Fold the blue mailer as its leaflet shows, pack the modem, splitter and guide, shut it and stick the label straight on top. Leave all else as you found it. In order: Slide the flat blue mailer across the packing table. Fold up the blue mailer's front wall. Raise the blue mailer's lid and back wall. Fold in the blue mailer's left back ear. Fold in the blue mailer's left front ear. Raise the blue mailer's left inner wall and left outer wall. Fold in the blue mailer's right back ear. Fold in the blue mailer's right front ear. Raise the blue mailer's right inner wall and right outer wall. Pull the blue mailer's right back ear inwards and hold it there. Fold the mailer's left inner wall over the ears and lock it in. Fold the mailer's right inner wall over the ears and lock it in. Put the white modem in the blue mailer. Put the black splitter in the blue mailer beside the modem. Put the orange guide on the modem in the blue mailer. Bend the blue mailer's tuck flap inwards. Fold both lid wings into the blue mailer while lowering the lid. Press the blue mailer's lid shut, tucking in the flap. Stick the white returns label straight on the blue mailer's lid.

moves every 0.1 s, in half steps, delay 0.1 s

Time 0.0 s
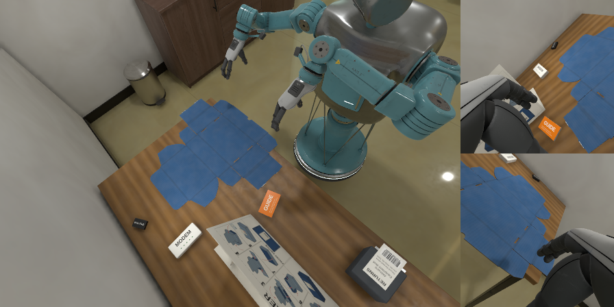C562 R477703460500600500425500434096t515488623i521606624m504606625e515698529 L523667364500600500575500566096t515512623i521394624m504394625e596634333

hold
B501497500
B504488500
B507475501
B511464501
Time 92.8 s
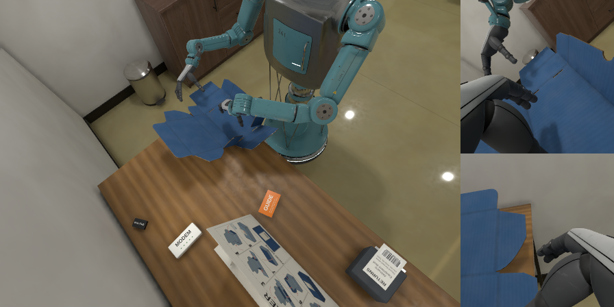C562 R419723444530565430406508467096t515488623i521606624m504606625e483708529 L469725408498600502568503426096t515512623i522394624m504394626e554685380

R492560488 L490534501
R497522497
hold
hold
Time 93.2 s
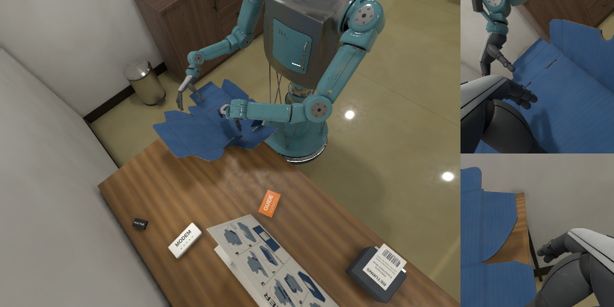C562 R416734441529564429405511470096t515488623i521606624m504606625e484709525 L467732408499600500566500425096t515512623i522394624m504394626e552686383

hold
hold
L501498502
hold
hold
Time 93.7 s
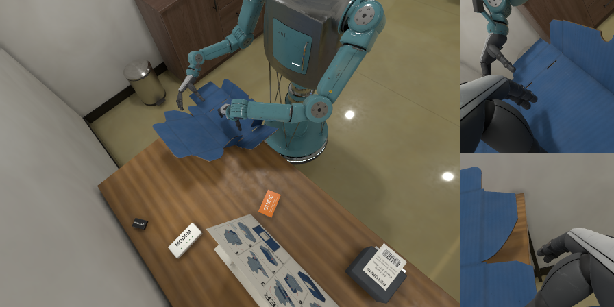C562 R417734441529565429405510470096t515488623i521606624m504606625e484709525 L467732409499600500566501425096t515512623i522394624m504394626e552686383

L502500499
hold
hold
R512502484498496499500e507504488 L502524499
R525504470495494497500 L502546499
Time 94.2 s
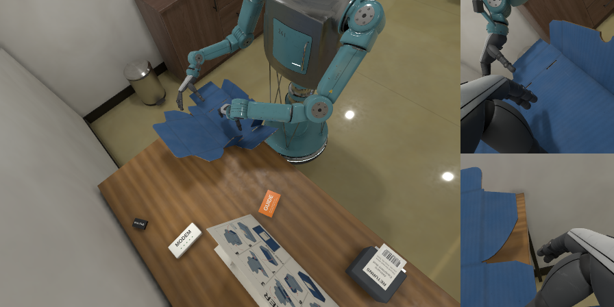C562 R417734441529565429405510470096t515488623i521606624m504606625e484709525 L467732409499600500566501425096t515512623i522394624m504394626e552686383

R530506465495494497500 L502548499
R531504471494494500500 L499532498
R538498496489488507500 L500518500
R544494523485484514500
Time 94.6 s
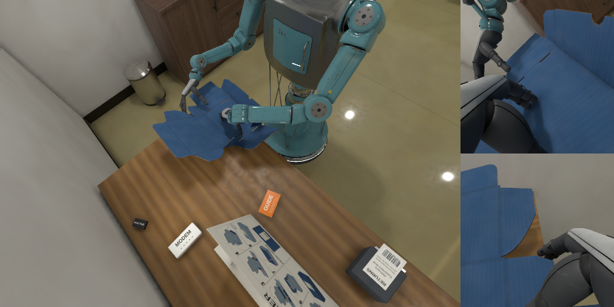C562 R423735435533561428407511466096t515488623i521606624m504606625e487710522 L467739408498600501566502425096t515512623i522394624m504394625e552688385

R547494535485480513500
R552500531486476508500
R553502519485472500500i498495502
R553508504488470493500i498494502 Lm499498500
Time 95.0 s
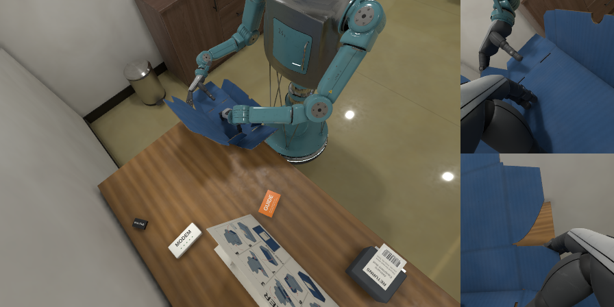C562 R432733440537557427412497453096t515488623i522609623m504606625e492710532 L467739409497600501566503425096t515513623i522394624m504395625e553689385

R548506485492470492500 Lt500499500m499498501
R544504465493470491500
R548504447495466489500
R547504445497468490500i503491504 Lm499495501
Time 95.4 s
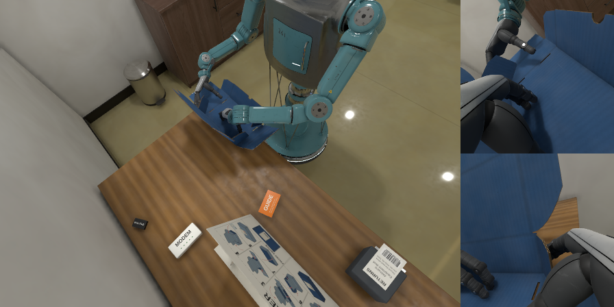C562 R442733439554550432423497437096t515488623i517611622m504606625e489710533 L467739409497600501566503425096t515513623i522394624m504397625e553689385

R514502490498488501500i503489504 Lt500499501
R475498544496508509500i503488505 Lm499492500
R449494578497518511500i504492503
R442494591500518508500i503499500 Lm499494499
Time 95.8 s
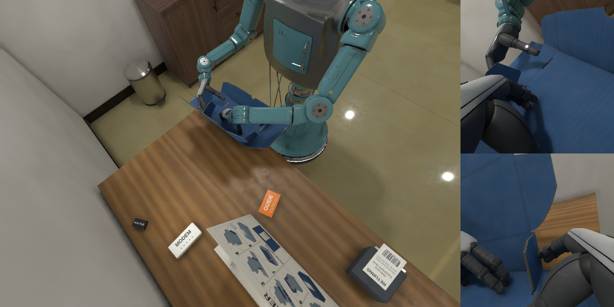C562 R444733437559548434427495432096t515488623i520601626m504606625e488709532 L467739408497600502566504425096t515512623i522394624m504395626e553689385

R456494597509516502500i501505499 Lm500495500
R476494600514516498500i499506498e521482567 Lm500496500
R499500594512516499500i499507498e540484562
R517506583504514505500e560488552
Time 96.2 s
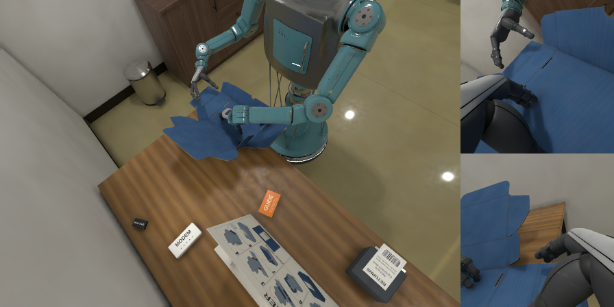C562 R435732458548553430419496441096t515488623i522601626m504606625e491706545 L467739408497600501566503425096t515512623i522394624m504391625e553689385

R534516570492512515500i500503499e582496533 Lm500499500
R545520552484510519500e596502511 Lm500500501
R549516513487512514500e587506491 Lm500501501
R546508473493510506500
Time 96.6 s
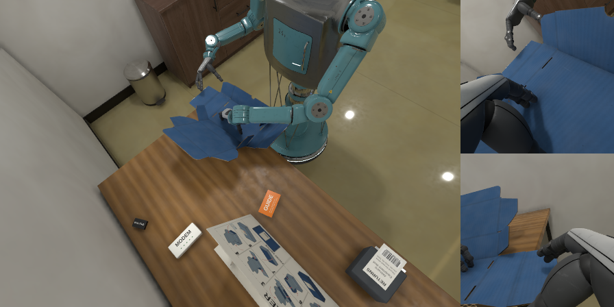C562 R441734473536554424415487450096t515488623i521605624m504606625e508705552 L467739408497600501567503425096t515512623i522394624m504391625e553689385

R524494444497502503500 Lm500502501
R498480434495494505500
R484472434491486511500 Lm501503501
R486474435485482514500 Lm501503501
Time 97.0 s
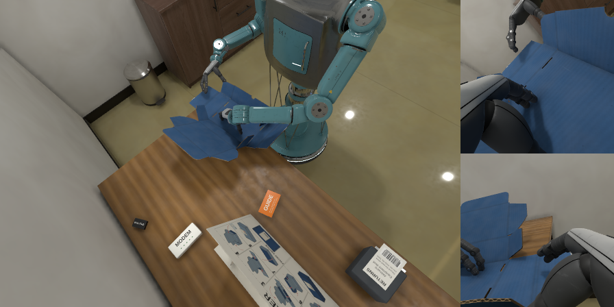C562 R446733463532552421414480452096t515488623i521606624m504606625e513707547 L467739409497600501567503425096t515513623i522394624m504391625e553689385

R499478436481480515500 Lt500498500m501504501
R515484436481480514500e472510466
R532492437486480510500t501500500e478506481
R547500437492482508500e490506480 Lm501505501
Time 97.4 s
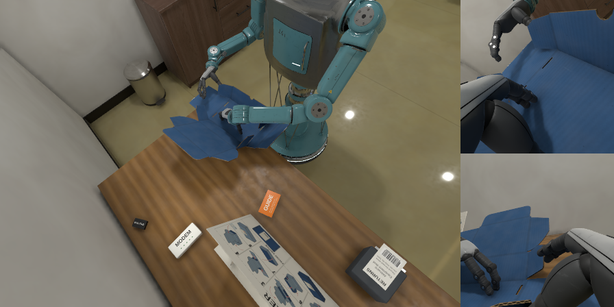C562 R447728450538546420424465444096t514487623i521606624m504606625e506710539 L467739409497600501567503425096t515513622i522394624m504391625e553689385

R555504437496484507500t502502501e496506478 Lt500497500
R556504439497484505500e490502486 Lt500497501
R537506461499490502500t503504502e490500494 Lt501497501m500503502
R514504484498498501500 Lt501496501m499501502
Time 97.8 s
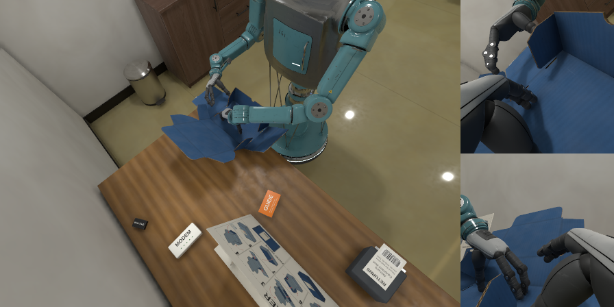C562 R457728437546545424435459436096t513485622i521606624m504606625e502711536 L467739409497600501566503425096t515511622i522394624m505396625e553689385

Rt503503501 Lm499500502
Lt501496500
Rt502500500 Lt501498500m499499501
hold
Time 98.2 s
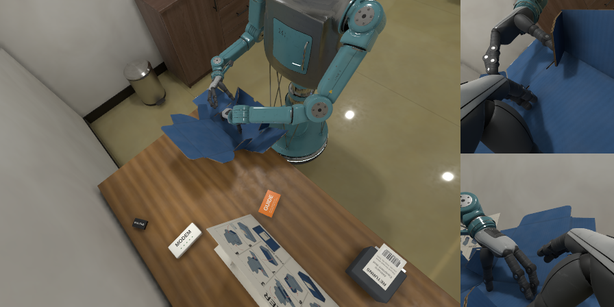C562 R459728435547545424436458436096t516490624i521606624m504606625e502711536 L467739409497600501566503425096t515509623i522394624m505396626e553689385

Rt501498499 Lt502498501m499498501
R498502499
Rt500498499
Rt500498499 Lm498497500
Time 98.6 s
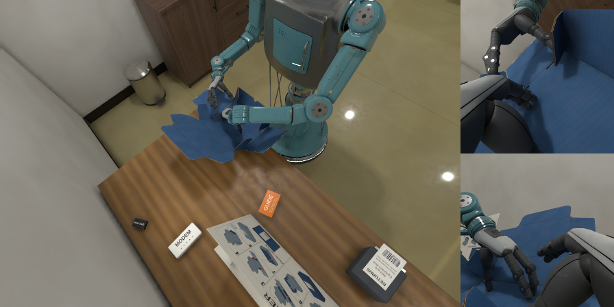C562 R459728435547545424436458436096t517490623i521606624m504606625e502711535 L467739409497600501566503425096t515508623i522394624m505396626e553689385

hold
Lt502499500m498496500
Rt501499499 Lm498496500
hold
Rt500501500 Lm498495499
Rt501504501
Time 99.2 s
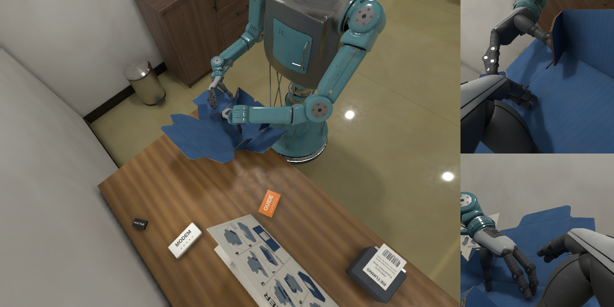C562 R459728435547545424436458436096t517489622i521606624m504606625e502711535 L467739408497600501566503425096t516508623i522394624m504395626e553688385

Rt501505502
Rt500504501
hold
Rt499501500 Lm499497501
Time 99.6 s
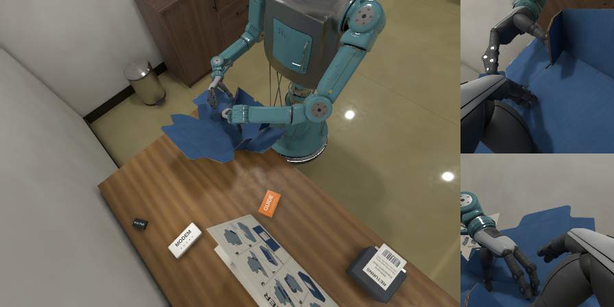C562 R459728435547545424436458436096t517494624i521606624m504606625e502711535 L467739408498600501566502425096t515508623i522394624m504393625e552688385

hold
hold
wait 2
Lm500497500
hold
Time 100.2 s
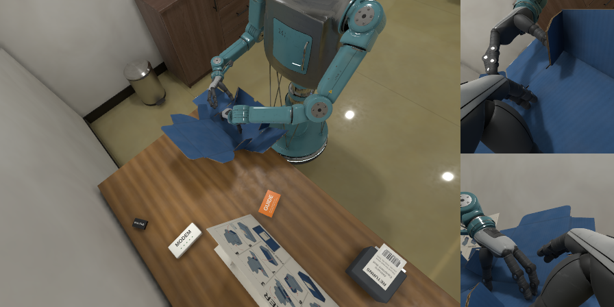C562 R459728435547545424436458436096t516494624i521606624m504606625e502711535 L467739408497600501566503425096t516508623i522394624m504393625e553688385

Lt502498501
hold
hold
Lt502499500
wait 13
Lm499498500
hold
hold
Lt501498500
hold
hold
hold
hold
hold
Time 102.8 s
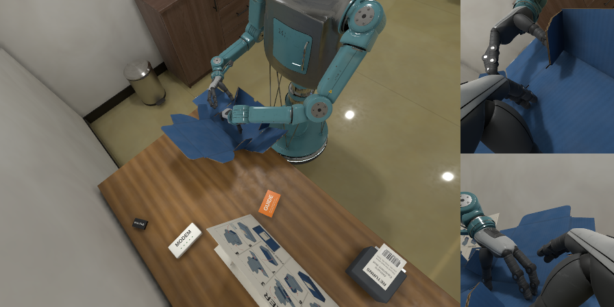C562 R459728435547545424436458436096t516494624i521606624m504606625e502711535 L467739408497600501566503425096t516508622i522394624m504393625e553688385

hold
hold
Lm499499501
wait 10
Lm500499501
hold
hold
hold
hold
hold
hold
hold
hold
R469500531t499507502i500497501m500496500
R438498561t499512501i500492501m500491500 Lm499499500
R427496572501500502500t499513501i500489501m500487501
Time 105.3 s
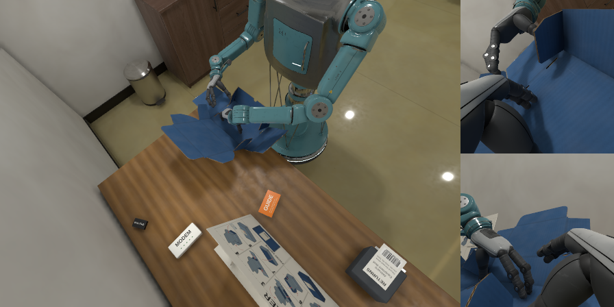C562 R455728440547545424436458436091t516498625i521604625m504604625e501711536 L467739408497600501566503425096t516508622i522394624m504393626e553688385

R434494570504498505500i500488500m500487501
R449490564506498513500t500501499i500489499m500488500 Lt501498501
R464484558508498521500t500500499i500496500m500495500
R479482551511496526500t500497500m500500499
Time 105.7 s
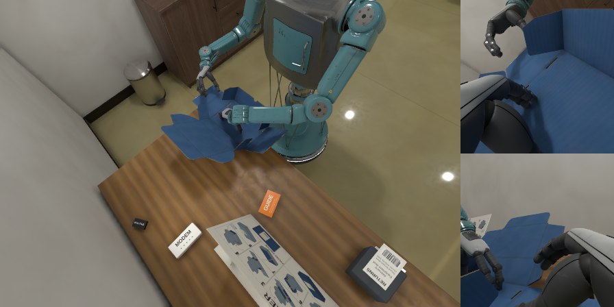C562 R442726454544550426439456434065t515508625i521588625m504588625e494708543 L467739409497600501566503425096t516509623i522394624m504394625e553688385

R486480547513494532500t500508500i500494501m500497500
R491484544511492532500t500501500i500498500m500498500
R494488537507492531500t500507500i500497500m500497500
R496494530502490531500t500498500i500500499m500499500 Lm500499501
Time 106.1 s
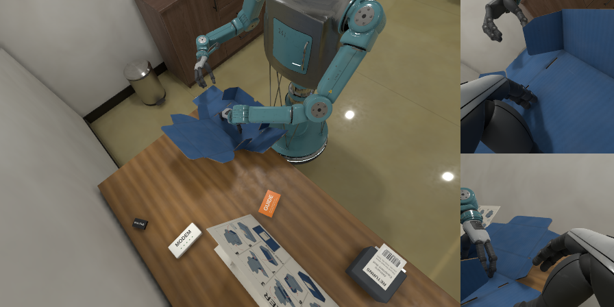C562 R440723464534565432453449428060t515510625i521585626m504586625e492704551 L467739409498600501566502425096t516508623i522394624m504394625e553688385

R497498526500486529500
R497504519496482530500
R496508516491480529500t500498500
R497510511489480528500
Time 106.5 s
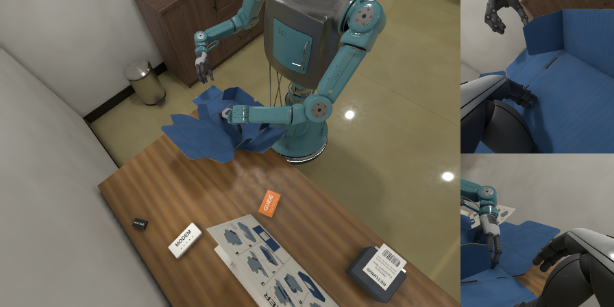C562 R439723470526571434474439425061t515509625i521585625m504585625e492703553 L467739408497600501566503425096t516508623i522394624m504394625e553688385

R497510511489480528500
R499510511491480527500
R499510513491480527500
R497512513491480529500
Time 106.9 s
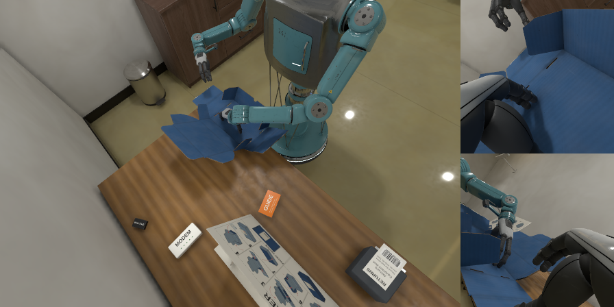C562 R438725472521570432499431428061t515509625i521585625m504585625e489703550 L467739408497600501566503425096t516508623i522394624m504394625e553688385

R497510511491482527500
R498506507494488516500
R499504502
hold
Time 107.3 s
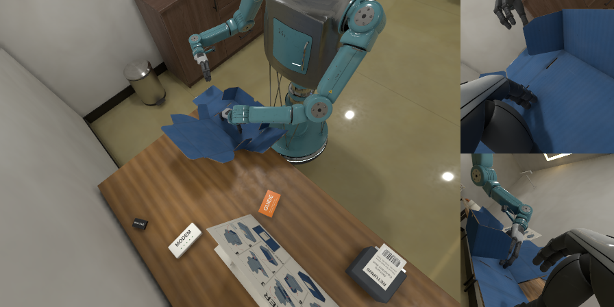C562 R438726474518570430517428433061t515509625i521585625m504585625e486703549 L467739408497600501566503425096t516508623i522394624m504394625e553688385

hold
hold
Lm500499500
hold
hold
hold
hold
hold
Lm499499501
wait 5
R498504499
R494522493
R492542488
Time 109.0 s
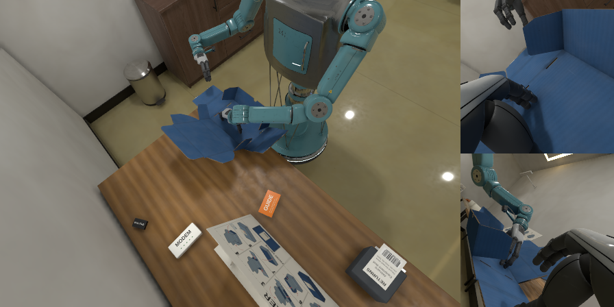C562 R438727474518570430517428432061t515509625i521585625m504585625e486703549 L467739408497600501566503425096t516508623i522394624m504394625e553688385

R490550486
R491548484
R504528476
R517504470 Lm500499500
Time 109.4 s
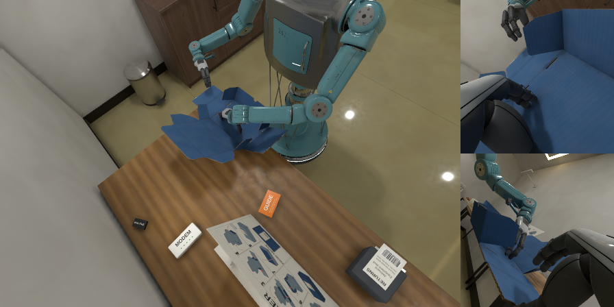C562 R436736471518569430517428433061t515509625i521585625m504585625e484705543 L467739409497600501566502425096t516508623i522394624m504394625e553688385

R514476477
R509458487
R509442489
R513434486e504494524 Lm500499501
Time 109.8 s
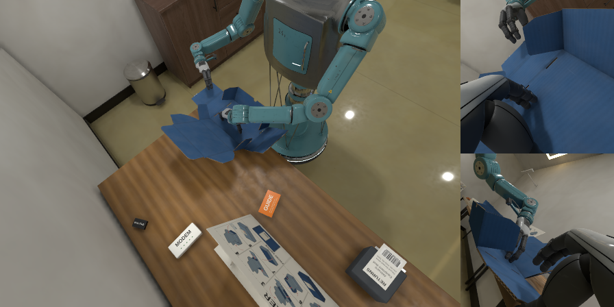C562 R439732467518570431517428432062t515508625i521585625m504585625e486705543 L467739408498600501566502425096t516508623i522394624m504394625e552688385

R517432479
R521434471
R527440463t501501500
R534448459t501502500
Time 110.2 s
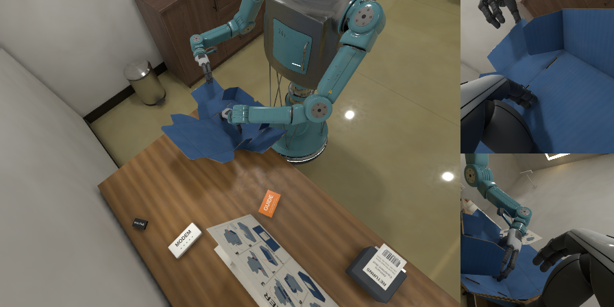C562 R443718462518570431517429432063t515507625i521585625m504585625e487704547 L467739408497600501566502425096t516508623i522394624m504394625e553689385

R541456453
R544464450t501503500
R547472445
R547484445
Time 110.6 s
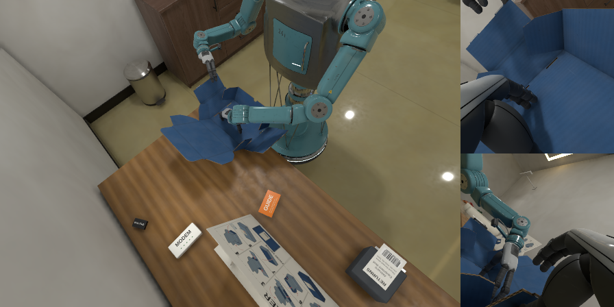C562 R451708453518570431517429432063t515507624i521585625m504585625e488705546 L467739408497600501566502425096t516508623i522394624m504394625e553689385

R548498447
R546508450 Lm499499501
R541510453
R528506467
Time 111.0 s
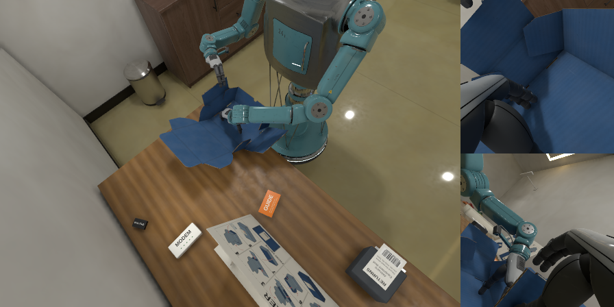C562 R461707442518570431517429432061t515509624i521585625m504585625e491708542 L467739408497600501566502425096t516508623i522394624m504394625e553689385

R487498512t501501500
R445492557
R423494581
R424500579t501500500
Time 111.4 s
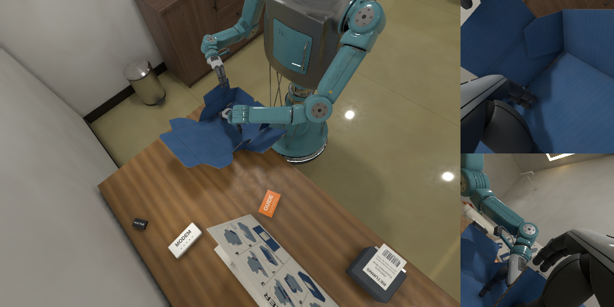C562 R460706444518570431517428432061t515509624i521585625m504585625e490707543 L467739408497600501566503425096t516508623i522394624m504394626e553689385

R451502549 Lt502499500
R480500518 Lm500499500
Rt500499500
Rt499499500
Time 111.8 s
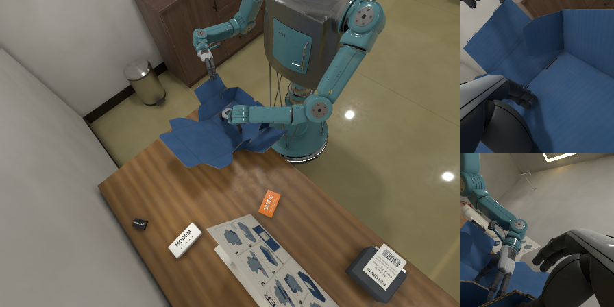C562 R450706455518570430517428433061t516509624i521585625m504585625e487704547 L467739408497600501566503425096t516508623i522394624m504394626e553689385

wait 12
Lm499499501
hold
hold
hold
hold
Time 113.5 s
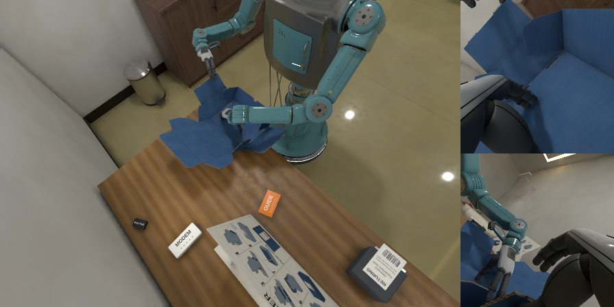C562 R450706455518570431517428432062t515508624i521585625m504585625e487704547 L467739408497600501566503425096t516508623i522394624m504394625e553689385

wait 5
R499494488510492508500t500505500i500494500m500495500
R499488475521486515500t500511500m500490500
R495486468526484518500t501500500i500494500m500495500 Lm500499500
R493490467527484515500t500497500i500495500m500495500
